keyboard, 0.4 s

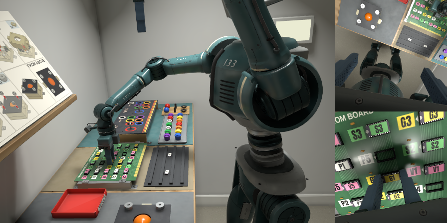R -272 574 1050, 0 100 0, 8 0 100, 31. L -75 44 827, 0 100 0, -7 0 100, 110. Base. Camera 1482, -2 34 94, 100 7 0

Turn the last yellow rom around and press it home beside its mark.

R> r1 z12
